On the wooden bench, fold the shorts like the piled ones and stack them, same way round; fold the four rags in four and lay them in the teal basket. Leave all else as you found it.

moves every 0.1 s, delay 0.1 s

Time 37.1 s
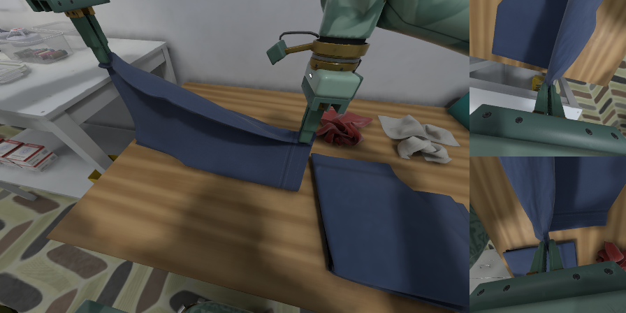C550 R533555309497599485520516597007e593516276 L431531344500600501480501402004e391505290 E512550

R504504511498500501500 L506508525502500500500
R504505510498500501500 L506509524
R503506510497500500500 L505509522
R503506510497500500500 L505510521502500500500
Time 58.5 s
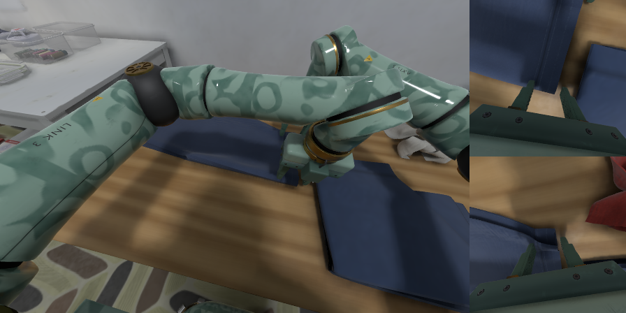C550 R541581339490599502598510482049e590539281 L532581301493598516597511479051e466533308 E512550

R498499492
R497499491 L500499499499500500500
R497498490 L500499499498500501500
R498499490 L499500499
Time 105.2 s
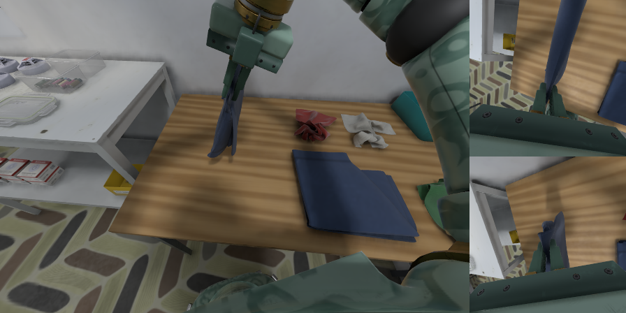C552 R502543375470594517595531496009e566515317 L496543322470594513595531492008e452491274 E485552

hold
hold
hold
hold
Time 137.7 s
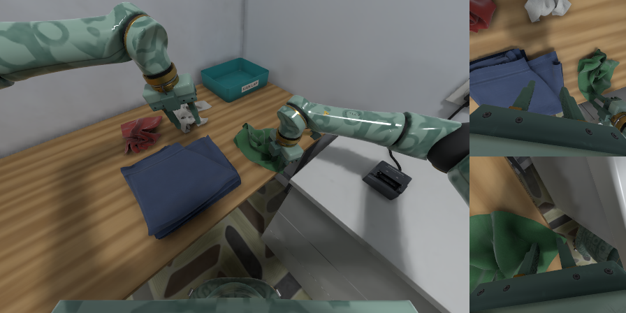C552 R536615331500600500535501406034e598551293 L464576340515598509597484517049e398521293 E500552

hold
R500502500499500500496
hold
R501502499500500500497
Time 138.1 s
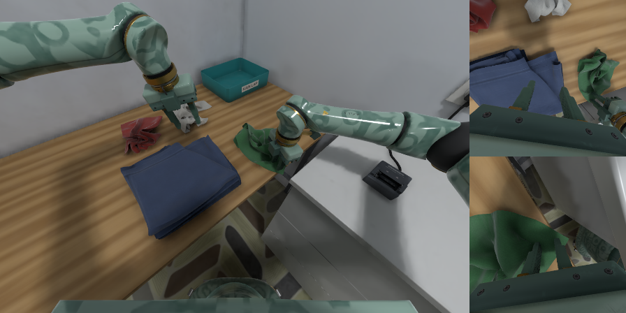C552 R536615331500600500535500406025e598551294 L464576340515598509597484517049e398521293 E500552

hold
hold
hold
R500502500499500499497
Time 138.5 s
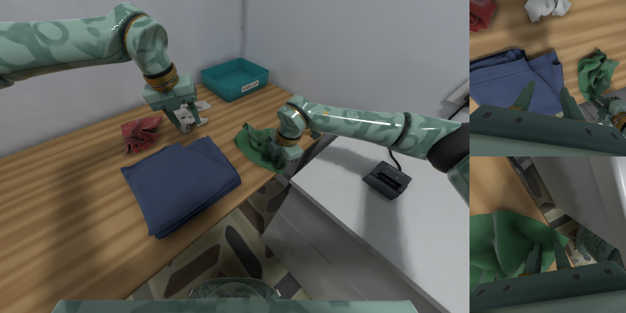C552 R536615331499600501535501406023e598551293 L464576340515598509597484517049e398521293 E500552

hold
hold
hold
R501502499500500500496
hold
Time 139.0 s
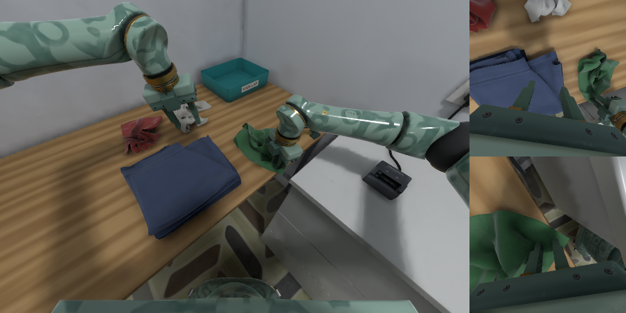C552 R536615331500600500535500406020e598551294 L464576340515598509597484517049e398521293 E500552

R500502499
hold
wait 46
R501502499499500500496
hold
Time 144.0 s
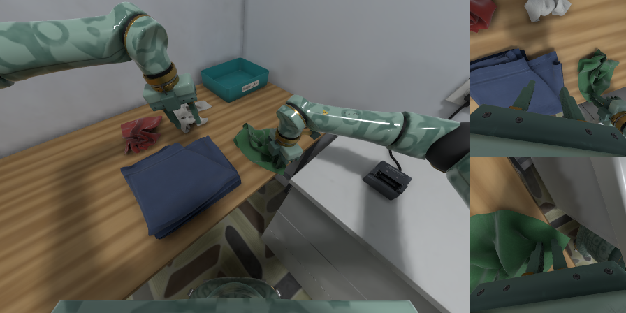C552 R536615331500600501535501406016e598551294 L464576340515598509597484517049e398521293 E500552

R500502500499500500497
hold
R500502499500500499497
hold
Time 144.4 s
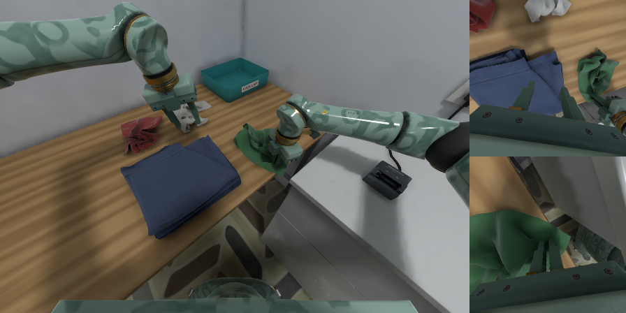C552 R536615332499600500535500406000e598551294 L464576340515598509597484517049e398521293 E500552

R500502499500500500508
hold
hold
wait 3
R501502499499500499497
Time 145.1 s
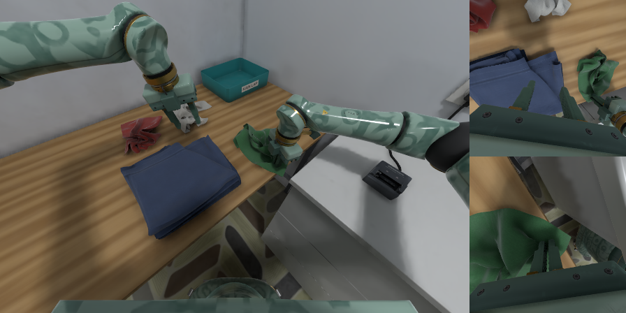C552 R536615332500600501534501406006e598551294 L464576340515598509597484517049e398521293 E500552

hold
R500502499
R500502499500500500500
hold
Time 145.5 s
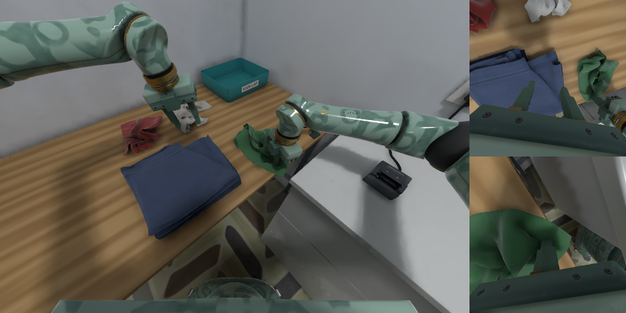C552 R536615332500600500534500406000e597551294 L464576340515598509597484517049e398521293 E500552

hold
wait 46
R500502502
R499502504
R497502508
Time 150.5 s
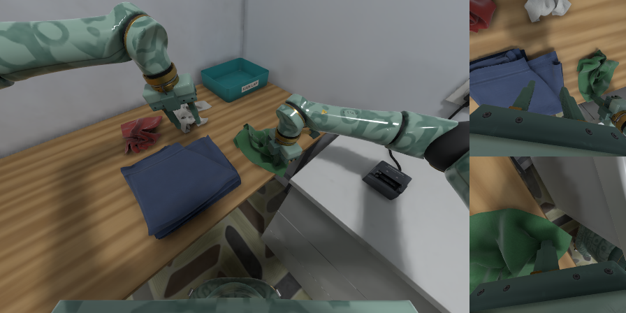C552 R535615332500600500534500406000e597551294 L464576340515598509597484517049e398521293 E500552

R496501510
R496501511
R496501512
R495501512
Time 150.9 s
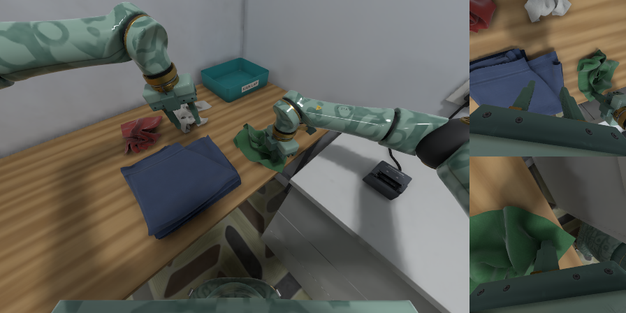C552 R534615336500600500534500406000e594551296 L464576340515598509597484517049e398521293 E500552

R496500511501500500506
R498498508
R499494504500500500508
R500491498
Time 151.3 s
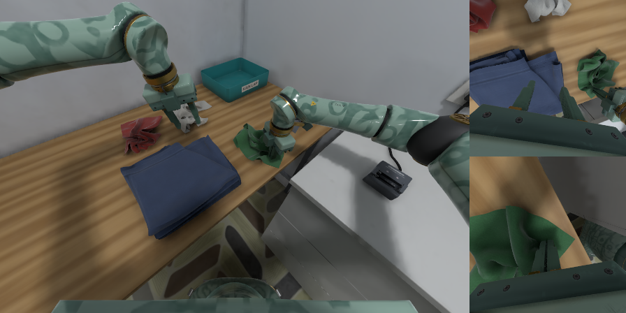C552 R533614340500600500534500406010e591550297 L464576340515598509597484517049e398521292 E500552

R501490494500500500514
R503493491
R504496490500500500508
R503498491
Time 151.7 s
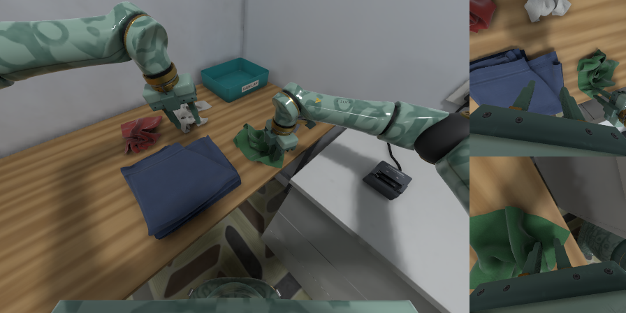C552 R533611337500600500534500406032e593549297 L464576340515598509597484517049e398521292 E500552

R502498493
R501499496
hold
hold
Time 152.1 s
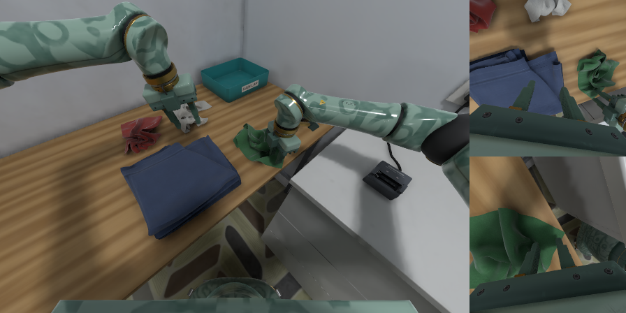C552 R534610335500600500535500406032e595548296 L464576340515598509597484517049e398521292 E500552

R503502497501498500500
R505504495501495501503
R506506495501494501500
R504507496501494501500
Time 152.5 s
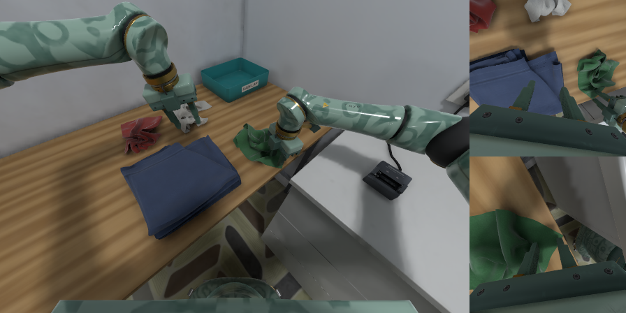C552 R536612334499600501539501408035e597549295 L464576340515598509597484517049e398521292 E500552

R502507497501496500500
R501506499
R500504500
R500503500
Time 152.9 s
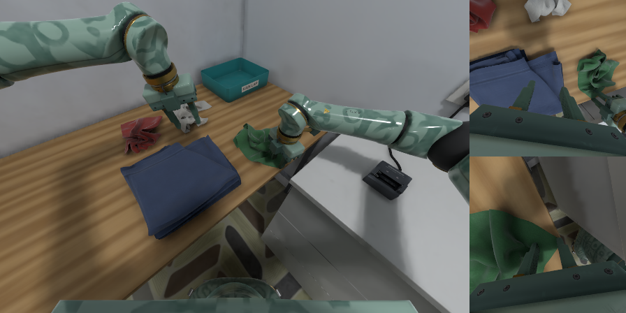C552 R537615334499600502543502410035e598550294 L464576340515598509597484517049e398521292 E500552

hold
hold
R500502499500500500493
hold
hold
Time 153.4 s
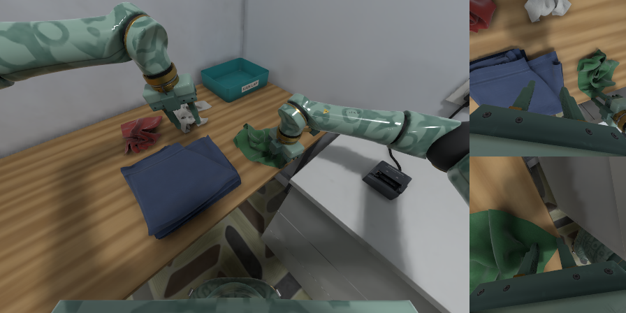C552 R536615334499600502543502410028e598551294 L464576340515598509597484517049e398521293 E500552

hold
R500501500500500500493
hold
hold
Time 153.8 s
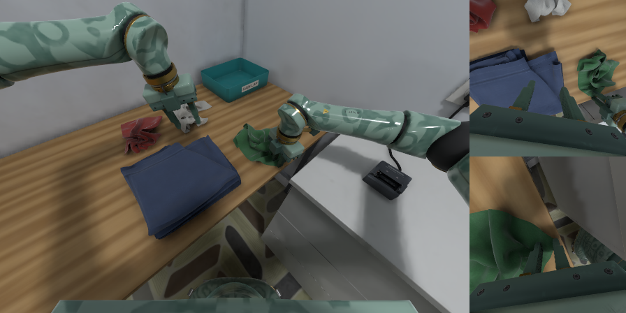C552 R536615334499600502543502410021e598550294 L464576340515598509597484517049e398521293 E500552

hold
R501501499501501501493
hold
R500501499500500500500
hold
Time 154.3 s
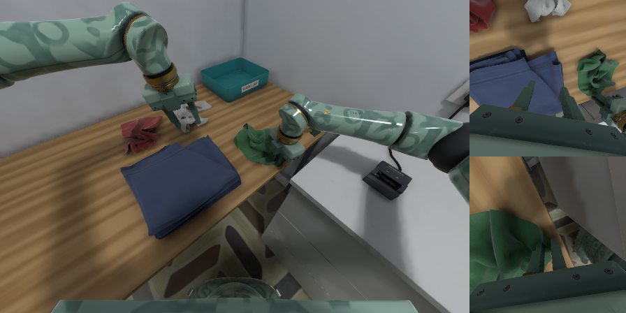C552 R537615334498600503543503410014e598551293 L464576340515598509597484517049e398521293 E500552

hold
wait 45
R500501500500500500494
hold
hold
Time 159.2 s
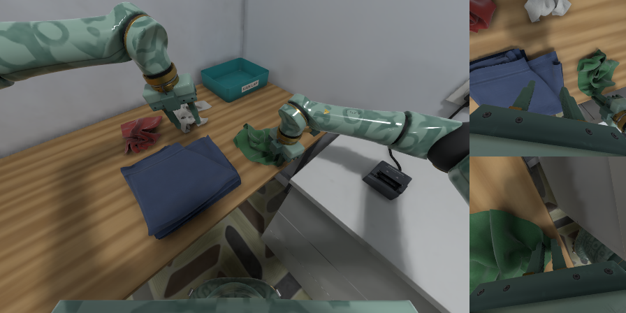C552 R537615334499600502543503410007e598551293 L464576340515598509597484517049e398521293 E500552

R500501499
R500501499500500500495
hold
hold
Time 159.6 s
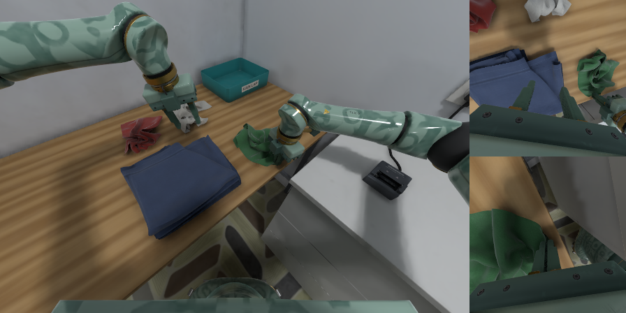C552 R536615334499600502543503410002e598551293 L464576340515598509597484517049e398521292 E500552

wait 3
R499492501
R498481504
R495468507501501501500
R494459510502502502500
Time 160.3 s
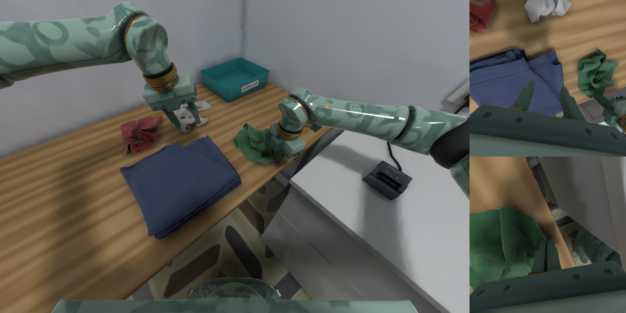C552 R535607335498600503542504409002e598547294 L464576340515598509597484517049e398521292 E500552

R493456512503503505500
R492455514504504507500
R491456515505505508500
R490456515506505508500
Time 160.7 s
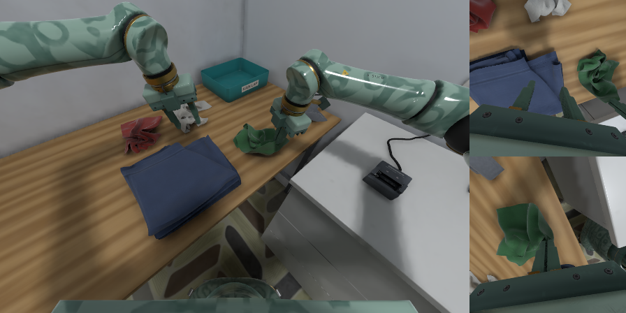C552 R532590340491599508537511408002e598541295 L464576340515598509597484517049e398521292 E500552

R491457514505505508500
R492456514505505508500
R493455511506505509500
R495455508506505509500
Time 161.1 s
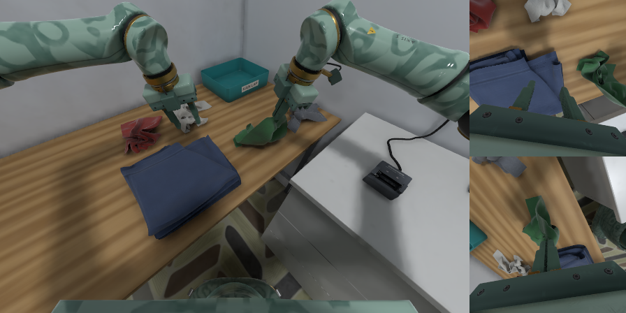C552 R529569347478596518527523407002e598533295 L464576340515598509597484517049e398521292 E500552

R497454505505505510500
R497455502504505510500
R498454501504505511500
R498454500504504512500
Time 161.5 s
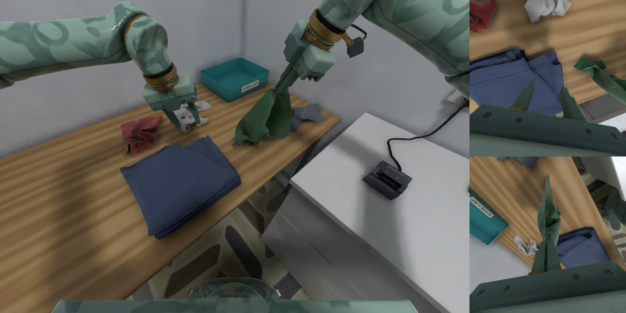C552 R527551348467591525517532407002e599529294 L464576340515598509597484517049e398521292 E500552

R498453500504504512500
R498457500504504510500
R499472500503502506500
hold
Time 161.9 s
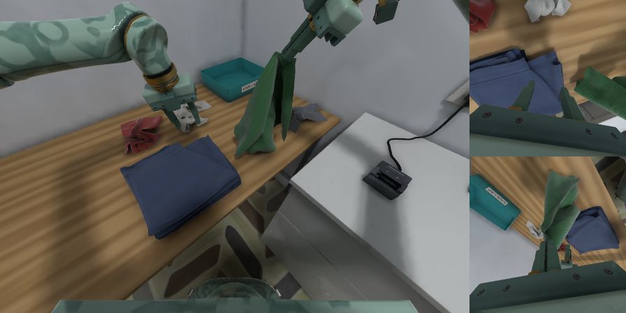C552 R527533348455583532506539408002e601525292 L464576340515598509597484517049e398521292 E500552

R500499500500500501500
hold
R500499499
R499486499501502503500
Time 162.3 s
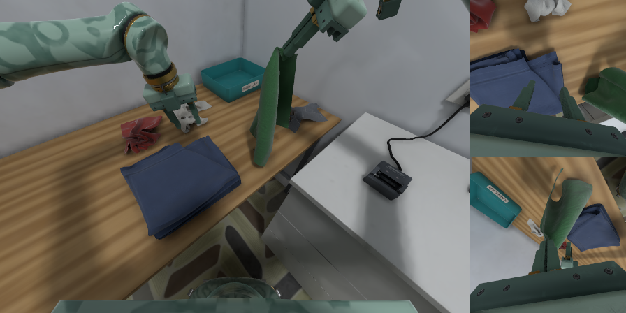C552 R527532348454583532506539408002e601524292 L464576340515598509597484517049e398521292 E500552

R498467499503504508500
R498456498504504511500
R498453498503503511500
R497454496502502510500
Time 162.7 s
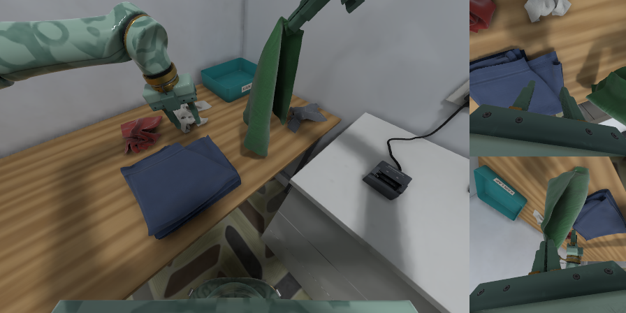C552 R526515348445574538496543410002e600520291 L464576340515598509597484517049e398521292 E500552

R496455493501502509500
R496455489501502509500
R496456485501501509500
R495456483500501509500
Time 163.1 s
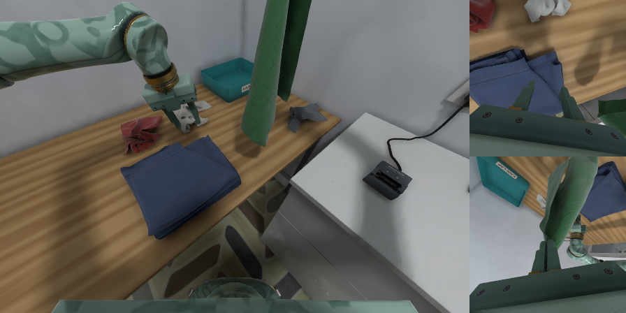C552 R525498344437567540489543410002e598515291 L464576340515598509597484517049e398521292 E500552

R494456481500501509500
R495463483501501508500
R497472486501501506500
R498483492500501504500
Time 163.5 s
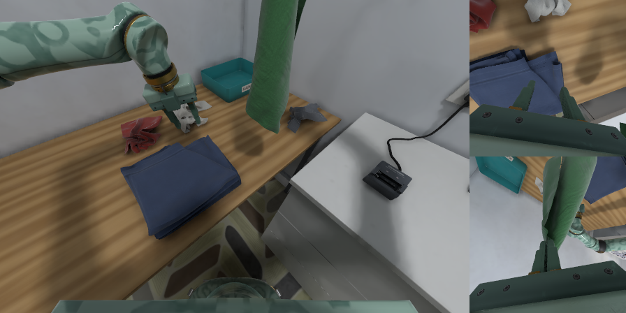C552 R523482337430559541483541411002e596508289 L464576340515598509597484517049e398521293 E500552

hold
hold
hold
hold
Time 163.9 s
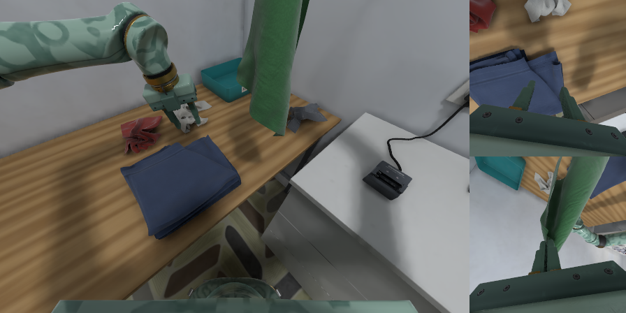C552 R522479336429557541481541411002e596506289 L464576340515598509597484517049e398521292 E500552

hold
hold
B500500501
B500501506
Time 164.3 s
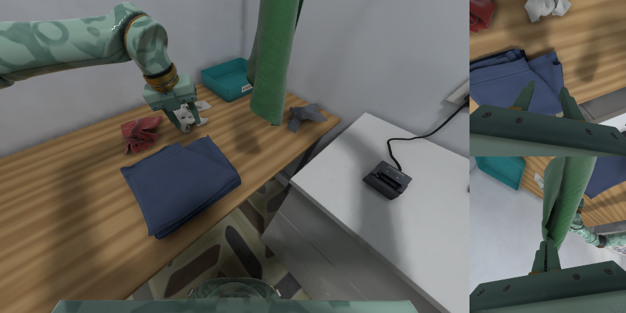C552 R522479336429557541481541411002e596506289 L464576340515598509597484517049e398521292 E500552

B499503516
B498505526
B498507535
B497509544
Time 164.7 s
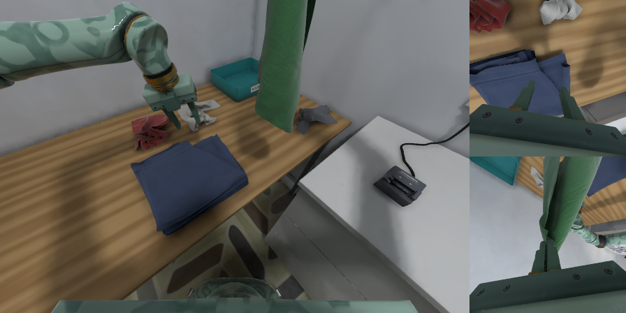C552 R522479336429557541481541411002e597506288 L464576340515598509597484517049e399521294 E500552

B497510553
B496511559
B496512565
B495513572
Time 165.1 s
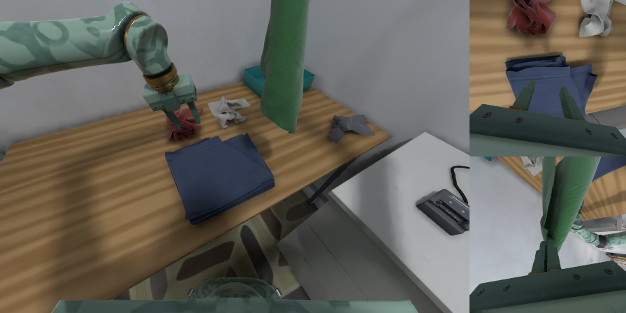C552 R522479336429557541481541411002e598506286 L464576340515598509597484517049e401521295 E500552

B495514575
B495515577
B494515580
B494515580
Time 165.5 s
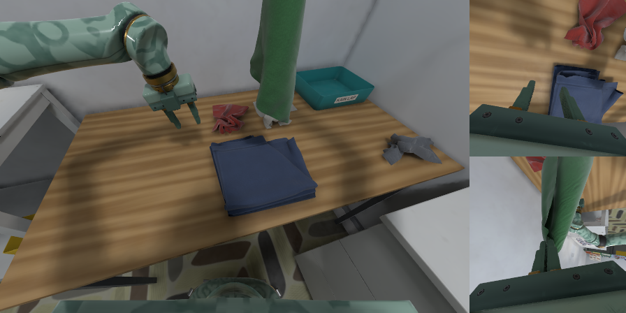C552 R522479336429557541481541411002e599506286 L464576340515598509597484517049e401521296 E500552

B495515579
B495514577
B495514574
B495513568
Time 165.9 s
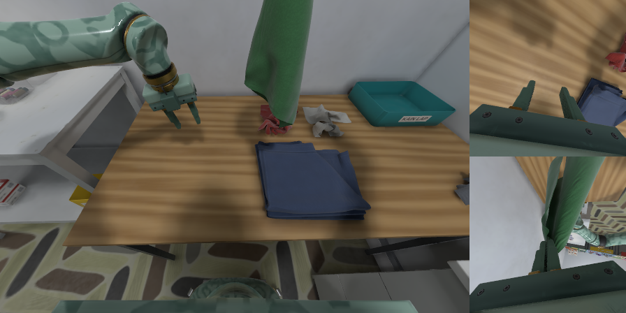C552 R522479336429558541481541411002e599506286 L464576340515598509597483517049e401521295 E500552

B496512563
B496510557
B497509548
B498508540
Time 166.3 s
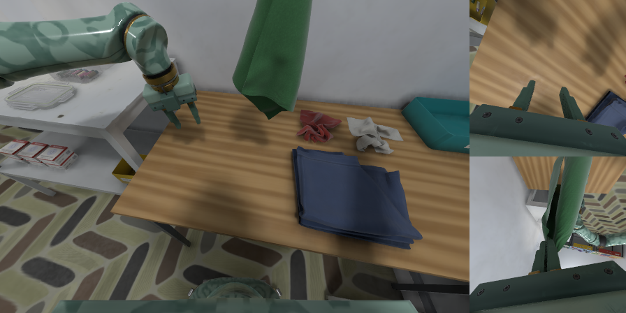C552 R522479336429558541481541411002e596506289 L464576340515598509597483517049e398521292 E500552

B498506532
B499504522
B499502512
hold
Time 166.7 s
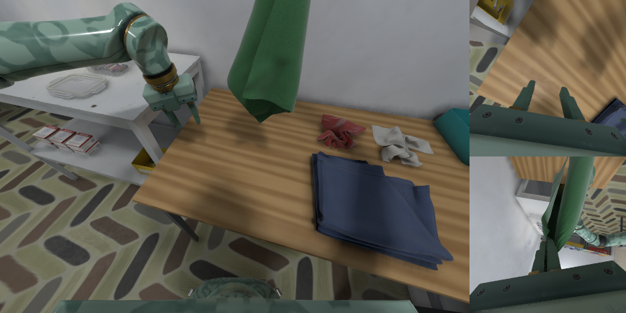C552 R522479336429558541481541411002e596506289 L464576340515598509597483517049e398521293 E500552

hold
hold
hold
hold
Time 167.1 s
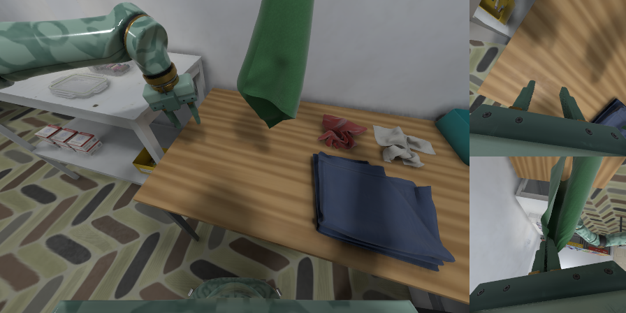C552 R522479336429557541481541411002e596506289 L464576340515598509597484517049e398521292 E500552

hold
hold
hold
hold
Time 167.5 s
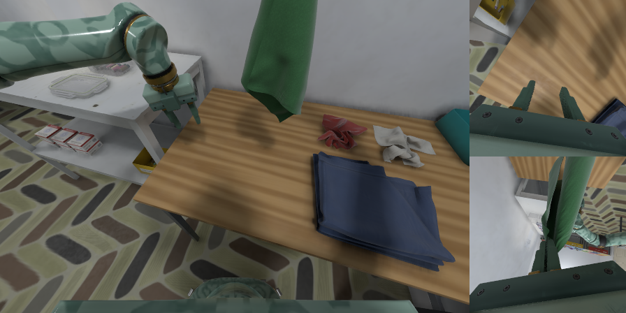C552 R522479336429557541481541411002e596506289 L464576340515598509597484517049e398521292 E500552

hold
hold
hold
hold
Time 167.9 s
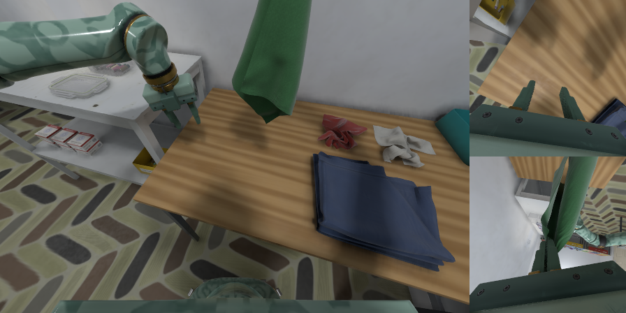C552 R522479336429557541481541411002e596506289 L464576340515598509597484517049e398521292 E500552

hold
hold
hold
hold
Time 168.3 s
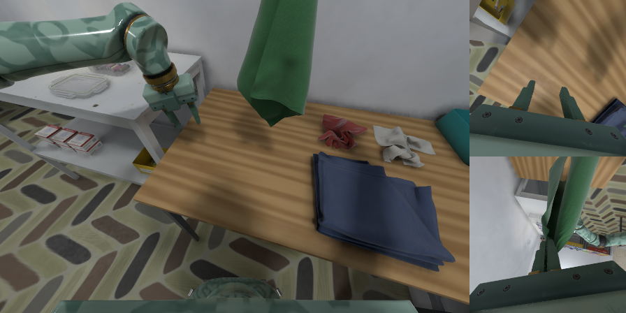C552 R522479336429557541481541411002e596506289 L464576340515598509597484517049e398521292 E500552

hold
hold
hold
hold
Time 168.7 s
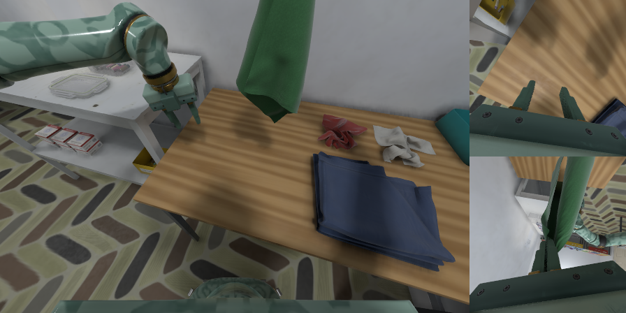C552 R522479336429557541481541411002e596506289 L464576340515598509597484517049e398521292 E500552

hold
hold
hold
hold
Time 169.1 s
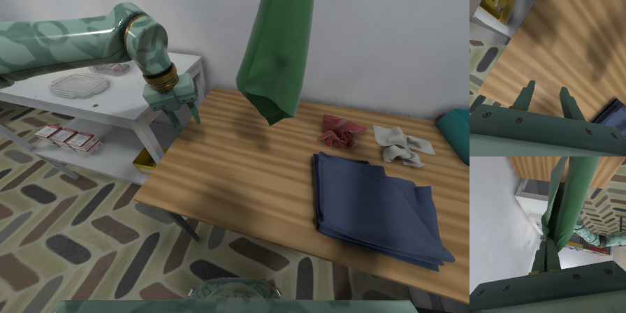C552 R522479336429557541481541411002e596506289 L464576340515598509597484517049e398521292 E500552

hold
hold
hold
hold
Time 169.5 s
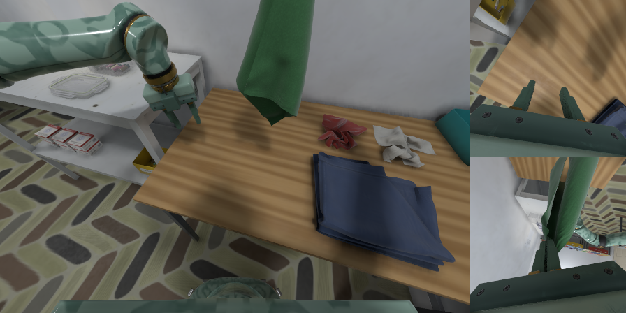C552 R522479336429557541481541411002e596506289 L464576340515598509597484517049e398521292 E500552

hold
hold
hold
hold
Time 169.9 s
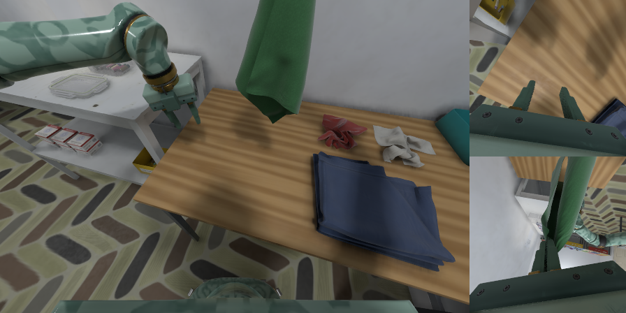C552 R522479336429557541481541411002e596506289 L464576340515598509597484517049e398521292 E500552

hold
hold
hold
hold
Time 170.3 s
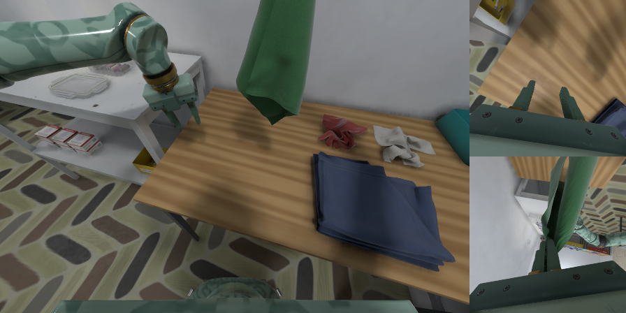C552 R522479336429557541481541411002e596506289 L464576340515598509597484517049e398521292 E500552

hold
hold
hold
hold
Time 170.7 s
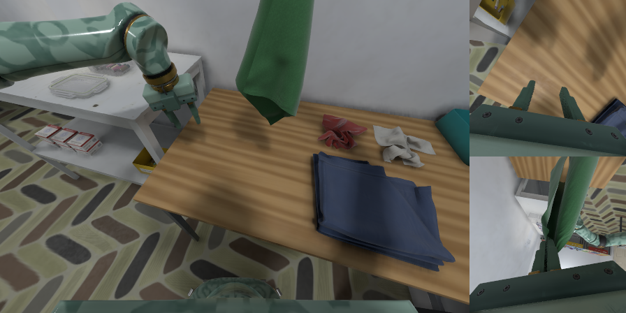C552 R522479336429557541481541411002e596506289 L464576340515598509597484517049e398521292 E500552

hold
hold
hold
hold
hold
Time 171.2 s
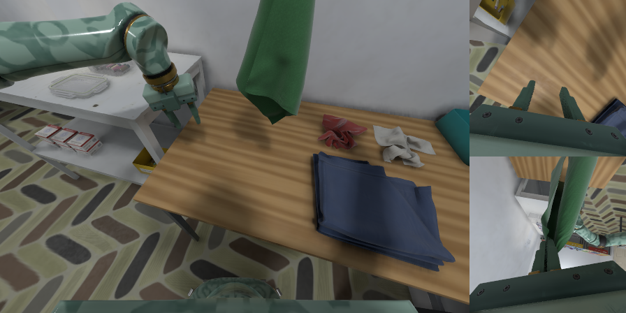C552 R522479336429557541481541411002e596506289 L464576340515598509597484517049e398521292 E500552

hold
hold
hold
hold
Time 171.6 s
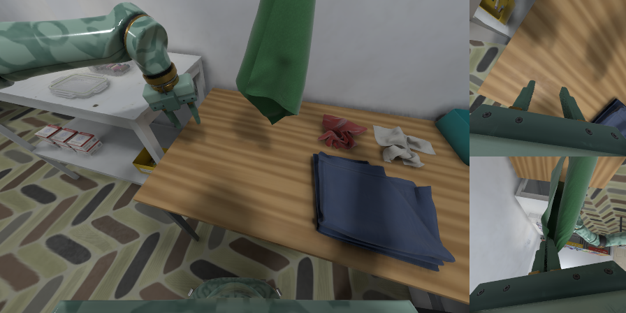C552 R522479336429557541481541411002e596506289 L464576340515598509597484517049e398521292 E500552

hold
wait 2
L501497499498498498500
L503494499495496495500
L505491498492494493500
